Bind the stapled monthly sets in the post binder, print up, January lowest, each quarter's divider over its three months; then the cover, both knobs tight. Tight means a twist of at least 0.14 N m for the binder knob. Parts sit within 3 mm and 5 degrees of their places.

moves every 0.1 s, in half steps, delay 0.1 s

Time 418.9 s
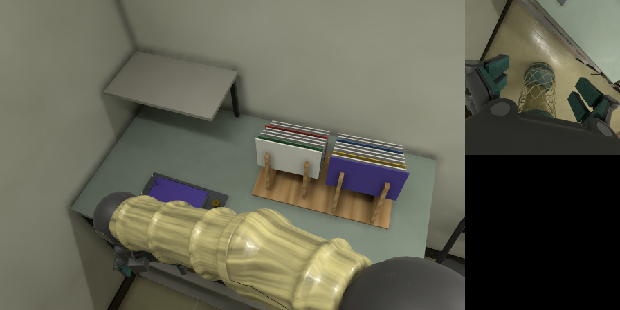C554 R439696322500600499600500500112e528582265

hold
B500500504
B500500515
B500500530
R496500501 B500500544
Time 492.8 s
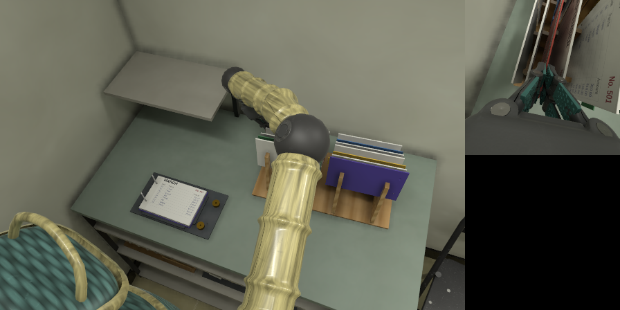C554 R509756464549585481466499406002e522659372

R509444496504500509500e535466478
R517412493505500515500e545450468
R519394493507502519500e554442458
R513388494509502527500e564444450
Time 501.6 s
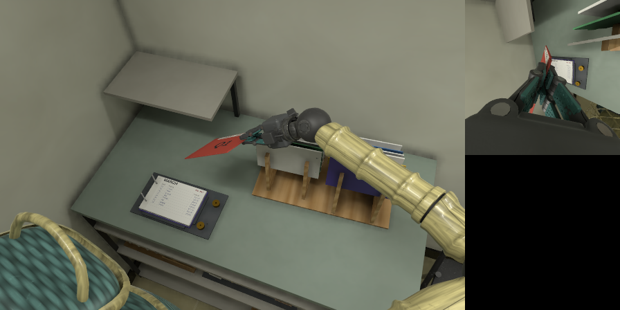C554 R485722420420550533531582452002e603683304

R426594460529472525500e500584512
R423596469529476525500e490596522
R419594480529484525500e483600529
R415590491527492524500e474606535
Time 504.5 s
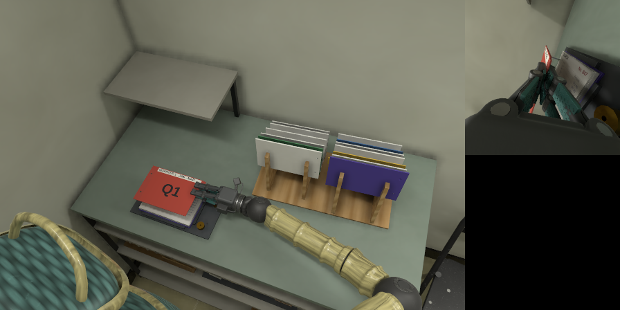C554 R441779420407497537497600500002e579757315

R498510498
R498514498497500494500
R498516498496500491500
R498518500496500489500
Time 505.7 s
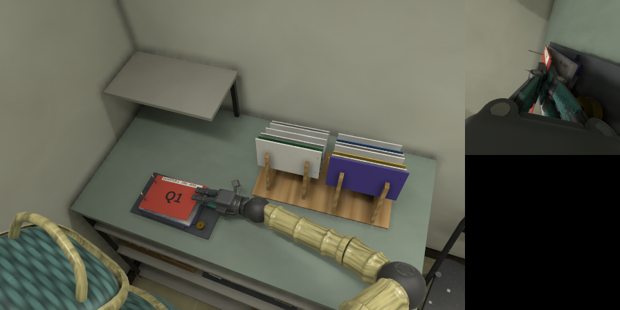C554 R440787419408513538511599494002e581747321

R500500500500500500506
hold
hold
R502498500500500498500
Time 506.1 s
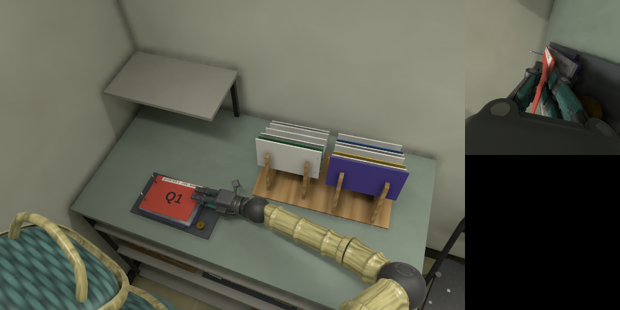C554 R440787419408513538511599494012e581747321

R519500493496500489500
R538502483492500479500
R549494479490500475500
R555484478490500477500e535374512
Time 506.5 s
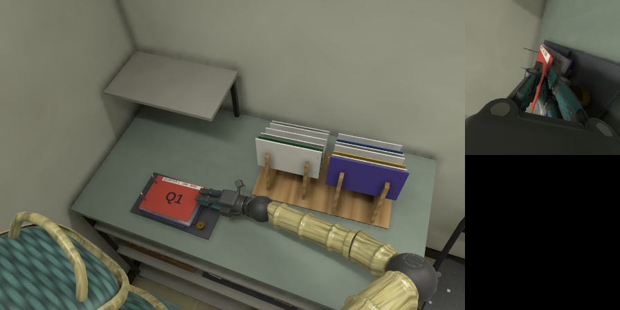C554 R448787416411528537525596488012e586730324

R562458471494500491500e544416472
R572434461501500506500
R584430449505502517500
R593438441506502523500
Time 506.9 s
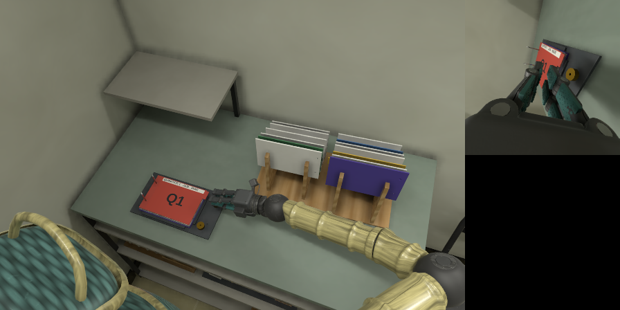C554 R463775408411525538522597488012e598720309

R597446440504504524500
R599452442504504524500
R601452441504504522500
R602452443501504518500
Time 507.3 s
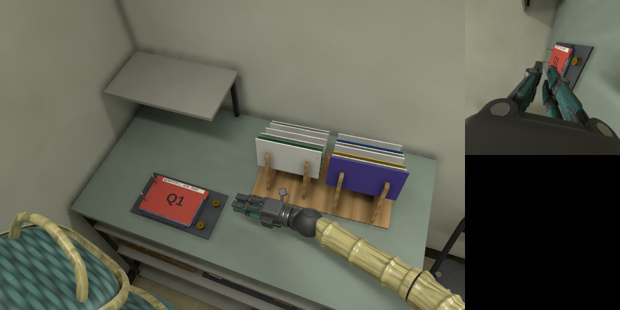C554 R487763393410508542504599491012e607724279

R600448448496506511500
R600442454493506505500
R593438463489506498500e518434407
R585440473484506491500
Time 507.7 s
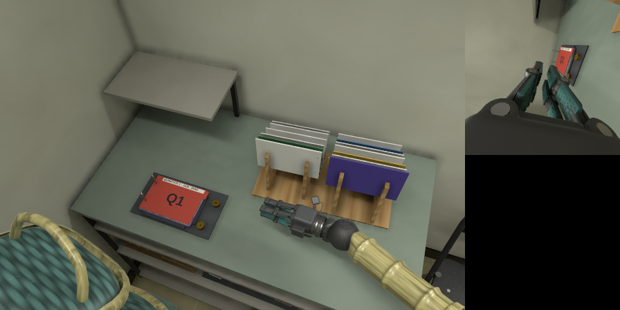C554 R509750383412510546502599484012e612713256

R574440481481508487500
R562444493481508483500e503448449
R551448501480508481500e501466459
R548450506480510481500e499464474
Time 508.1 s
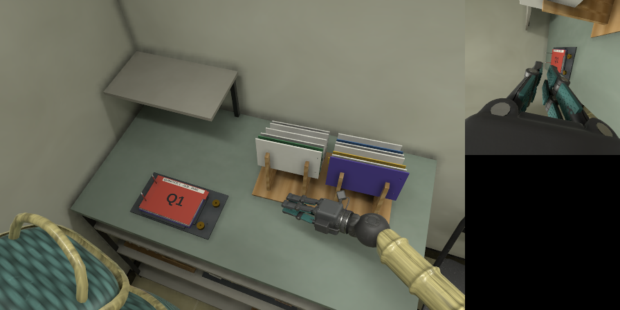C554 R522739381417528549513594469012e613700244

R541452513480510479500
R532456521478510478500
R527458526478510478500
R522458535477514476500
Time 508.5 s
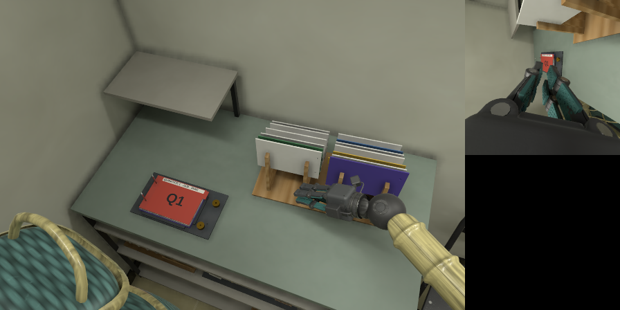C554 R529730385426546549524586455012e613690244

R519456547475518472500
R513456563472522470500
R506460580472528468500e484410602
R498466594474530466500e471398623
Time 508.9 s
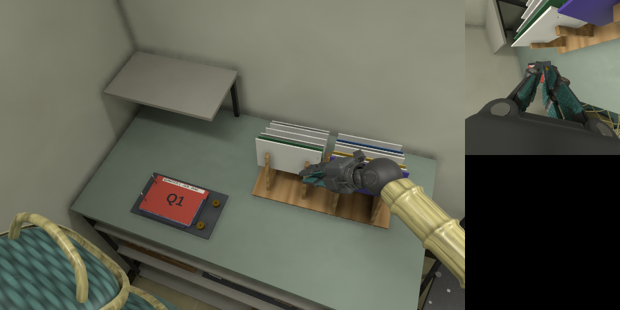C554 R532721400451573547532566432012e612673260

R491474597474532466500e458390631
R485482596476532468500e445396636
R478492595479530471500e435406635
R476500592481530473500e424416633
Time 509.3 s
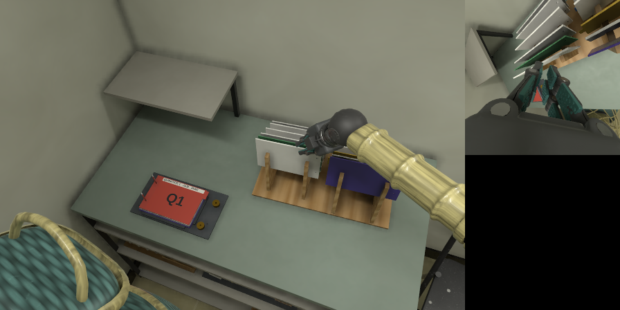C554 R530717419476588542527547416012e601651289

R475506590481530473500e415424629
R475512588481532473500e405438630
R473516588481532473500e397450630
R473522586481530473500e389464629
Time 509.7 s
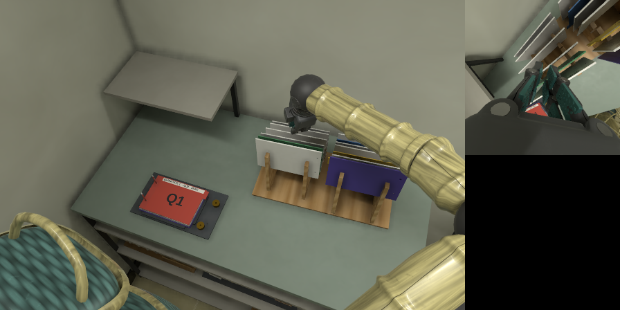C554 R526720441506596529512528405012e581638318

R472530584481530473500e382478626
R470536583481532473500e374496626
R470542581479534473500e368516625
R469548579479534473500e365536621
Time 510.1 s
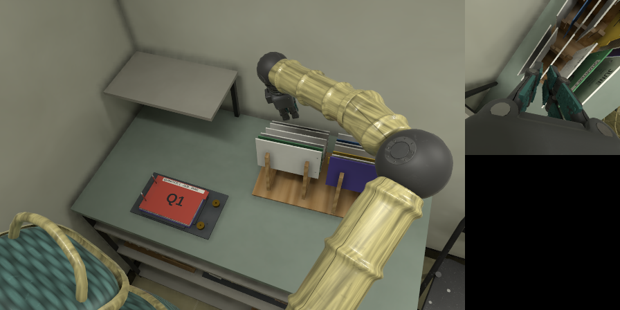C554 R521726456527595512495514401012e555636345

R470554574479532473500e364556613
R472562570481530475500e364576605
R472568560484528478500e376592591
R476568547485522482500e391596574
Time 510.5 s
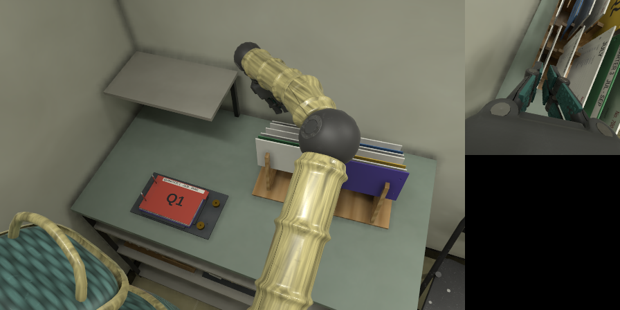C554 R516739473546588487471502404012e527652368

R483562529490514488500e424580550
R488552514495506493500e458556528
R494534503
R496514499500500500500
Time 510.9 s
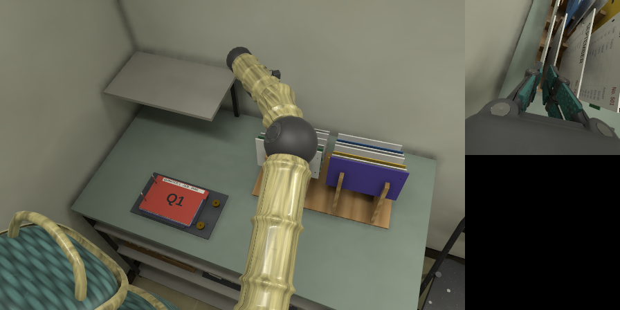C554 R514747477549585482466499406012e516664375

hold
hold
hold
hold
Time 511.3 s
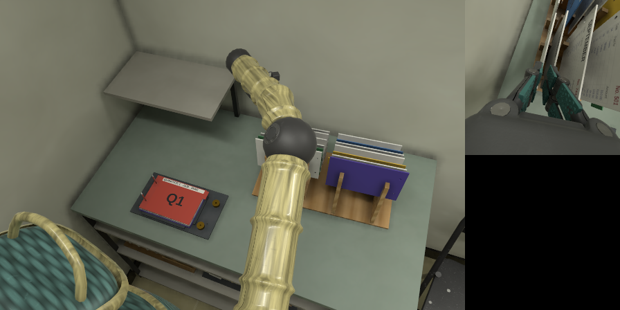C554 R514748476549585482466500406012e516664376

R500522500
R498544500
R498556502
R498554502e499538508
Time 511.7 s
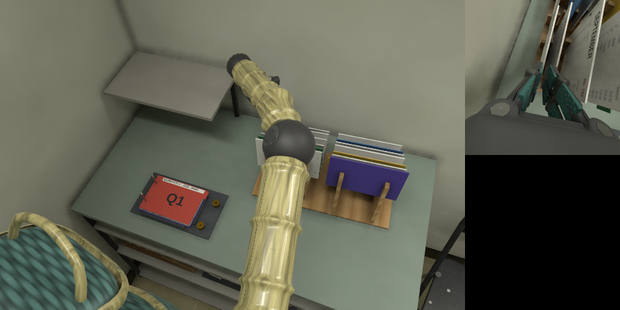C554 R514757477549585482466499406012e515669377

R498550498
R500542498500500500500
R500526498
hold
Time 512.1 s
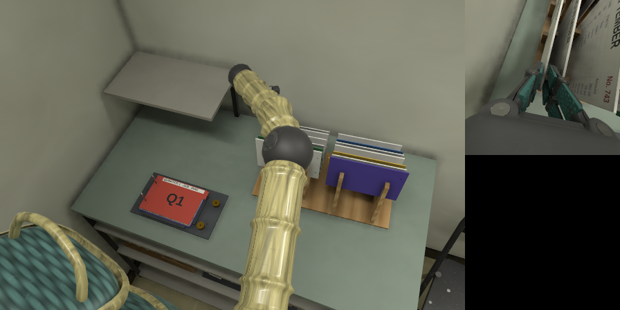C554 R513765477549585481466499406012e515675378

hold
hold
R500498500500500500488
hold
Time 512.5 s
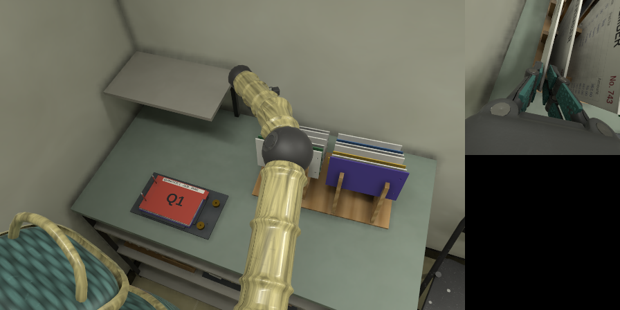C554 R513764477549585481466499406012e515675378

hold
hold
R500500500
hold
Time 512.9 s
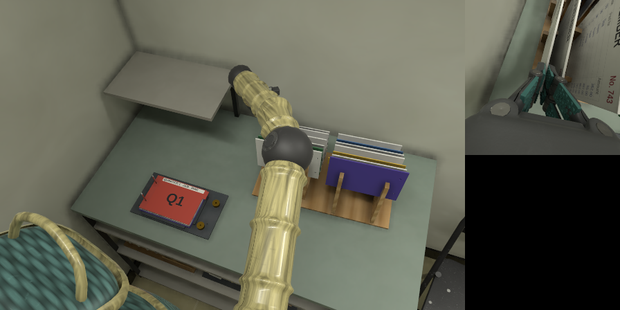C554 R513764477549585481466499406003e515675378

hold
R504472497501500506500
R509442496504500509500
R517412493505500515500e548440475
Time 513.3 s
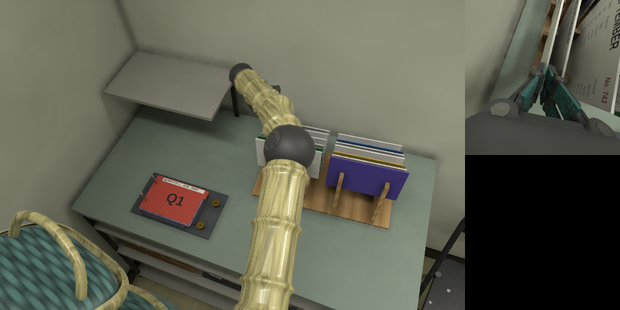C554 R514759477546587483466499406003e518669376

R519396493505500519500e559438467
R515388495509502527500e568434458
R509392494512502534500e575440454
R507408493516500542500
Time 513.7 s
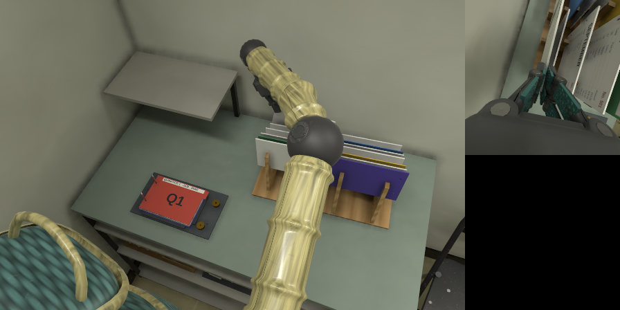C554 R517736475527596489466499406003e532656367

R508426490517500548500
R522446488515502550500
R538462483517502552500e613518439
R545472480517500552500e618536430
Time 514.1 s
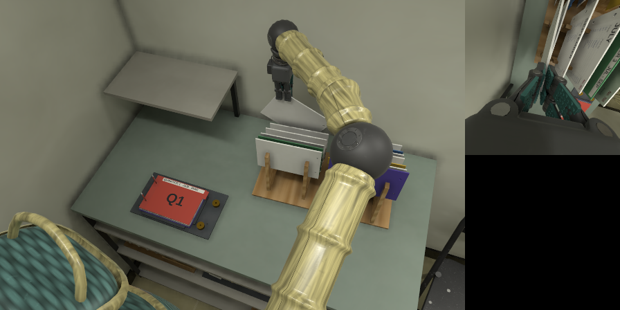C554 R523722472486599504466499406003e555653354

R549478477517500552500e610548432
R551494477517500550500e602560433
R550510475517500550500e596574432
R550520475517502550500e586586436
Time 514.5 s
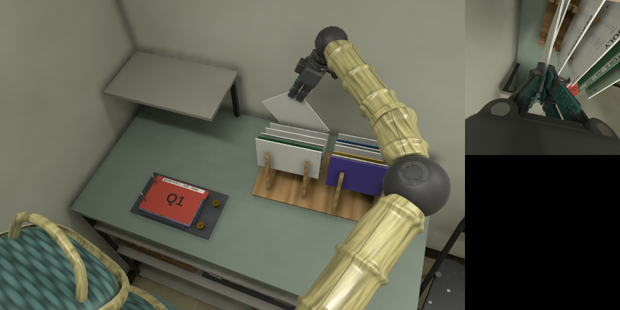C554 R534721466451586517466499406003e577666339

R553526476517502548500
R551534479516500544500
R544542482513500538500
R536544486512500534500
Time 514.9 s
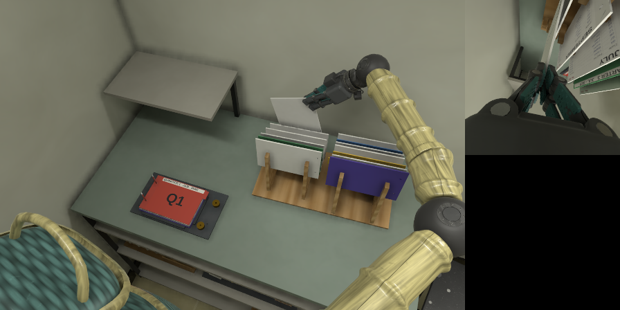C554 R543727463429566525466499406003e589684328

R532540486510500531500
R523536490506500521500
R511530494504500509500e506540489
R502518498
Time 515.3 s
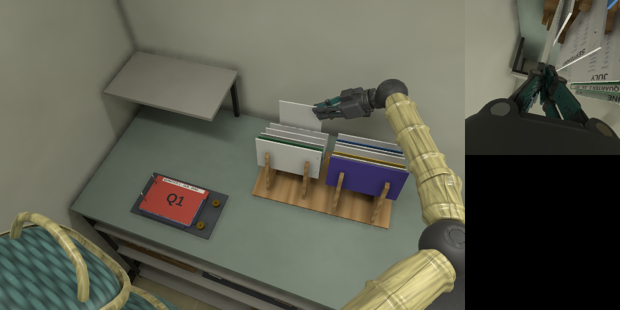C554 R549735461420552528466499406003e593696324

R498508498500500500500
hold
hold
R500500500500500500500
hold
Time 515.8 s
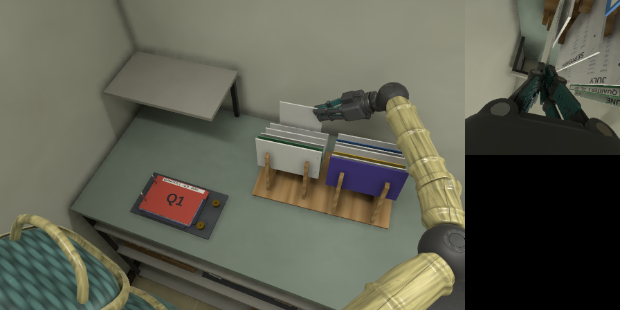C554 R549735460419551529466499406003e593697323

hold
hold
hold
hold
hold
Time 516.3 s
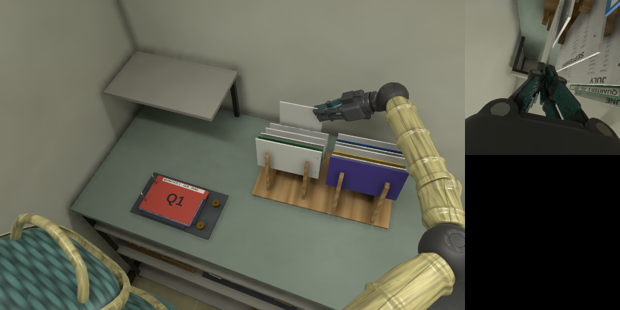C554 R549735460419551529466499406003e593697323

hold
R498498500500500500510
R498500500500500500506
hold
R496500501497500492500
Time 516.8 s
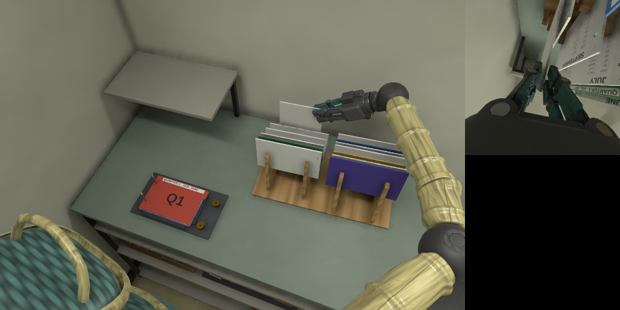C554 R549735460419551529466499406012e593697323

R492500503492500479500
R485498505488500468500
R481496505484500456500
R483492505483500450500e468420536
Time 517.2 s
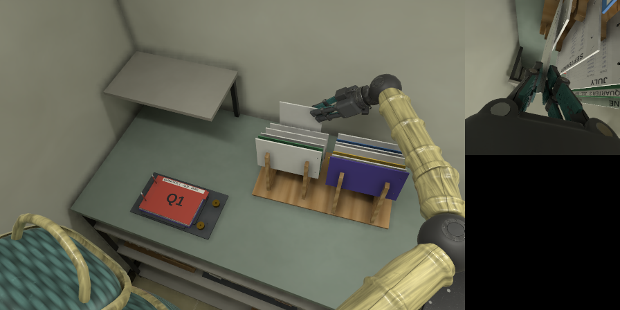C554 R546735461433570524466499406012e590685327

R485488507483500448500
R485490507480500447500
R483488507480498447500
R483490505483498448500e434428550
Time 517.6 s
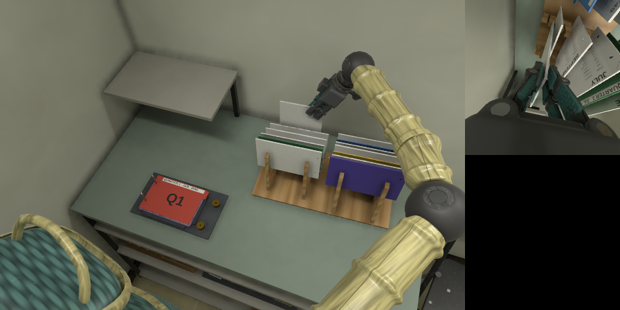C554 R543733463470595510466499406012e579667337

R483490505483500450500e431440549
R487492504484500458500e435452544
R491492504489500470500e447462534
R494496501493500481500e469482520
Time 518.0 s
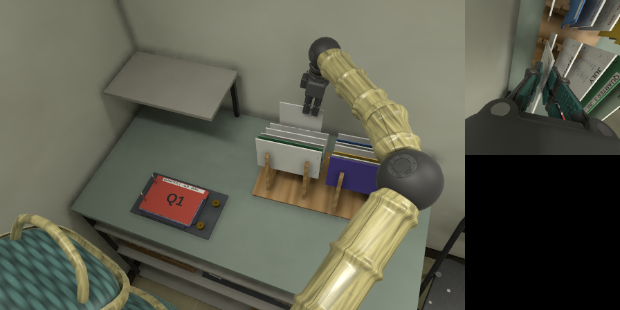C554 R541732464497600500465499406012e566656346

hold
hold
R500500500
hold
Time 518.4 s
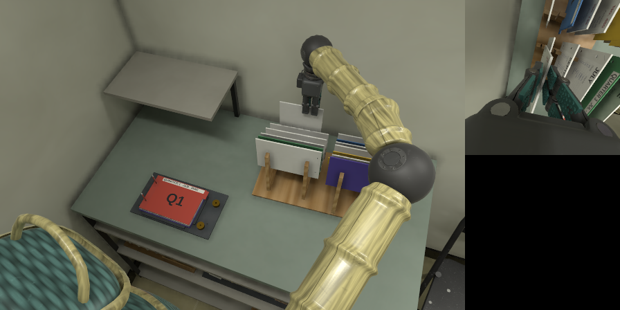C554 R541732463498600499465499406012e565656347

hold
hold
R498500500
hold
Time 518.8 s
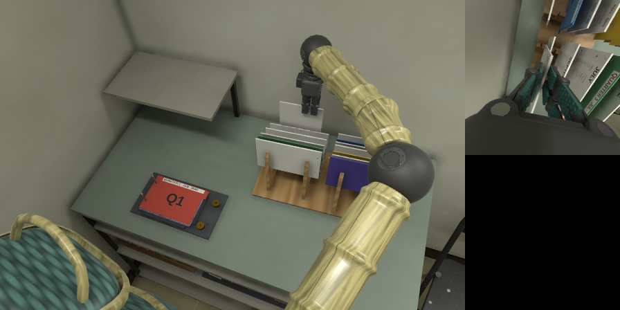C554 R540732464498600499465499406012e564656347

hold
R498500498
R498500498500500500488
hold
hold
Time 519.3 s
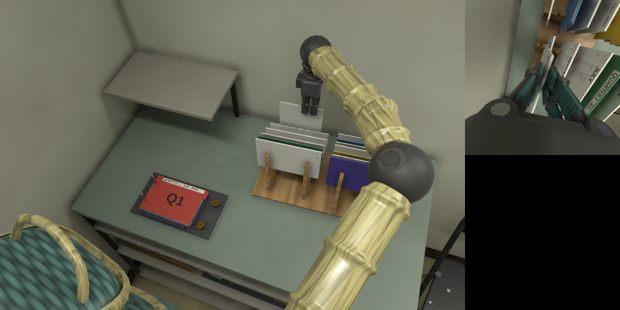C554 R540732463498600499465499406004e564656347

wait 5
R500498500
hold
R500498500
hold
hold
R500470500
R500440502
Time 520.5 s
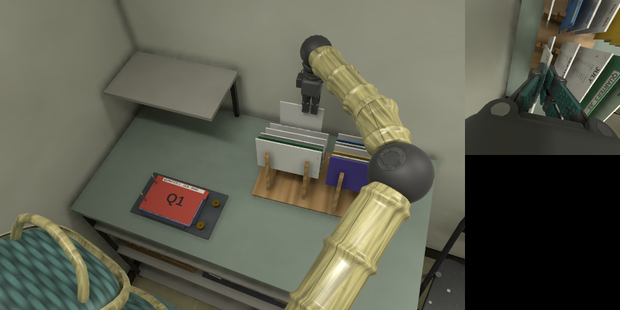C554 R541728464498600499465499406003e564655347

R501408506e485466497
R501392508e481464497
R497388507504496499500e486458490
R487398498511490502500e502456477
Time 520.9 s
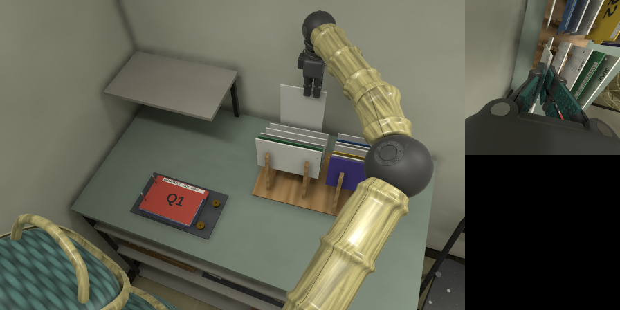C554 R540705465498600502468501405003e561646346

R469432485521480506500e534468451
R453472474532470511500
R445496467537464514500
R441506464535462516500
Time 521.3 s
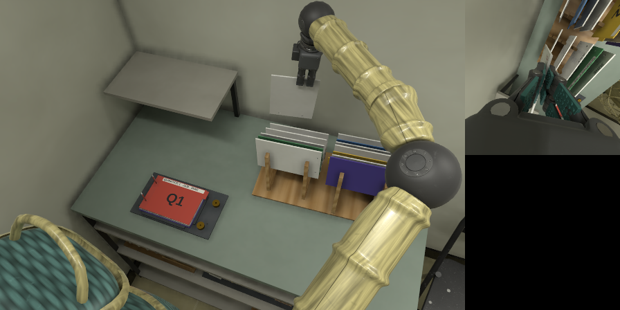C554 R530699459488596524489523403003e572642333

R436510461533460516500e572532436
R433512455533460514500e569544441
R432514447533460514500e565550442
R431518441531458517500e560556447
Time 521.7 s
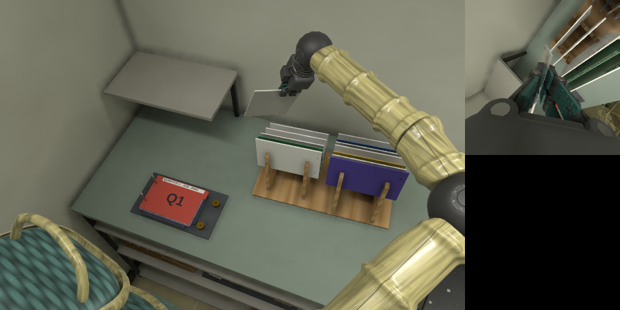C554 R517702451472588539511544411003e586649319

R428522440528456519500e556566451
R428528436526456520500e552576458
R427536434528458519500e546586463
R429544431528458519500e543598466
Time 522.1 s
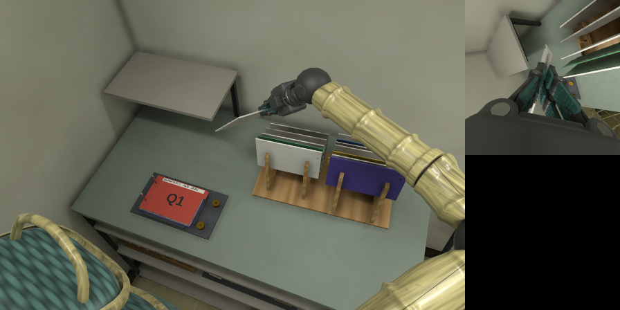C554 R500708435445571544531566432003e596664310

R429552431527458524500e536612473
R432560435525458526500e529618479
R430572439525460526500e520602484
R429580443527462528500
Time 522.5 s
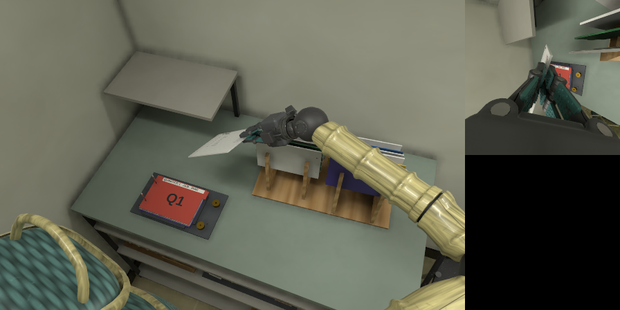C554 R485722422422551536535583457003e603686305

R426586450527466528500e502586502
R423594457526472530500e492574514
R420594472523480528500e486588523
R416594482523488526500e475604531
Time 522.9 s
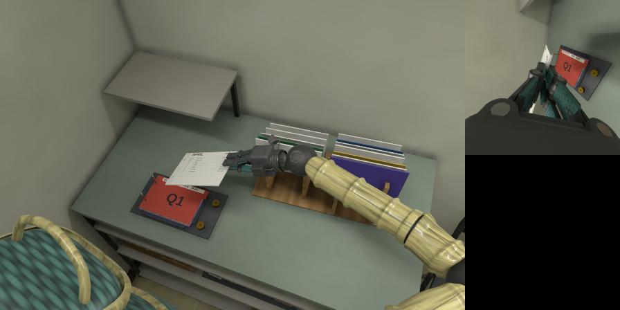C554 R470738414409530528524595478003e601705308

R416590497521496525500e465612535
R418584504518502523500e459616532
R422580510516506520500
R431572512513508516500
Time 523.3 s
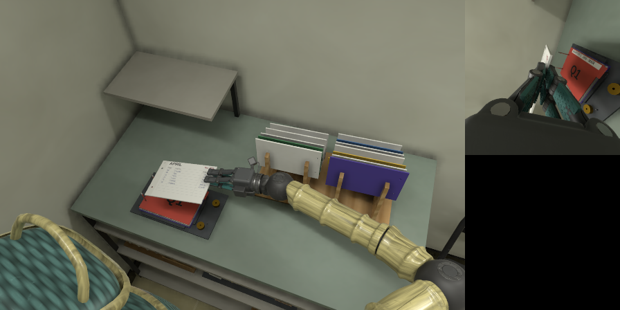C554 R451759416405508531506600494003e592730315

R443566512510508512500
R453562510508508511500
R463558509506506509500
R473550507503506508500
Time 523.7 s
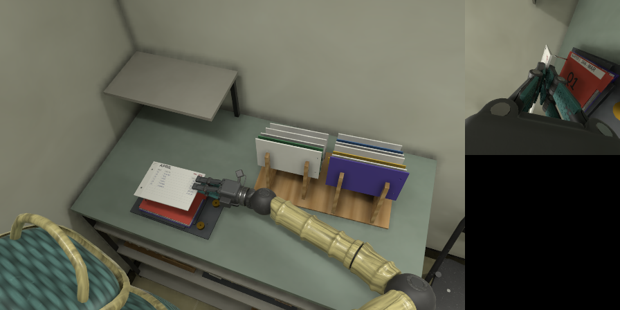C554 R442771418407499536499600499003e582754314

R485542505
R492532501500502502500
R498518500
hold
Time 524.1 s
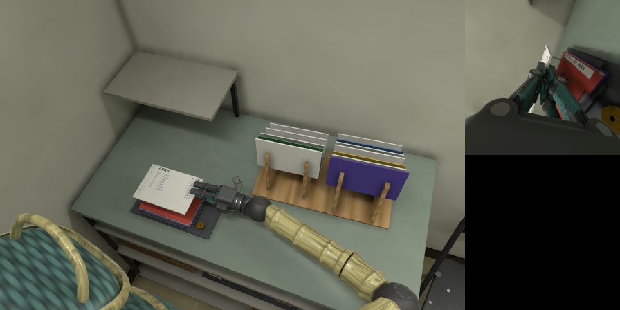C554 R441777419407498538497600500003e578761312

hold
hold
hold
R498502498
R497506496
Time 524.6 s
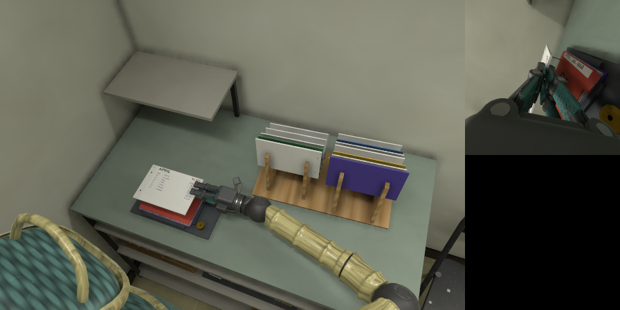C554 R440777419407498537498600500003e578761313

R497508496
R498508498
R498508500
R500510500
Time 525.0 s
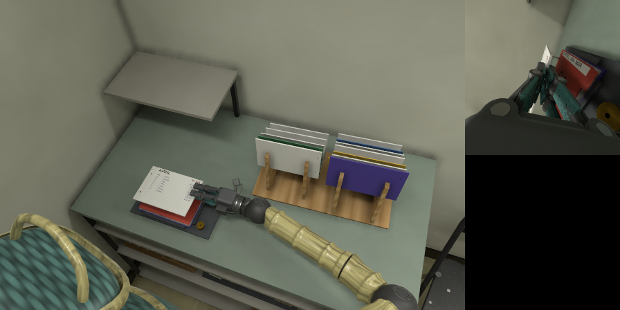C554 R440779418407498537498600500003e578762312

R500514500500500498500
R500518500499500494500
R498520500496500491500
R498522500496500489500
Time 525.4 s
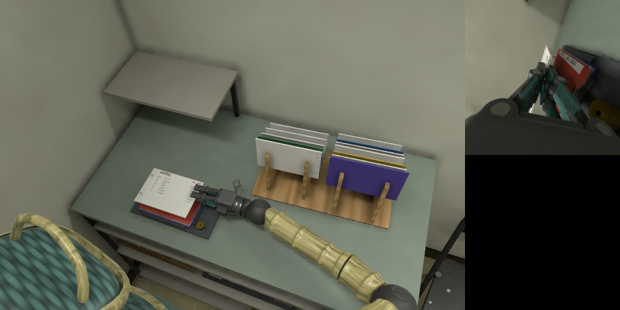C554 R440783418407501537501600499003e578760313

R498522500494500489500
R498518502496500491500
R498510500497500494500
hold
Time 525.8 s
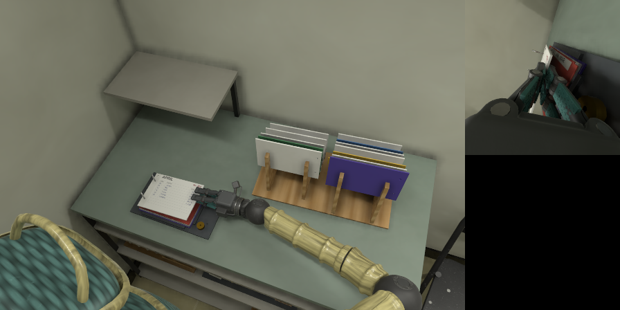C554 R440787419408510537509600496003e579755317

R500498500
hold
hold
hold
R500500500502500500510
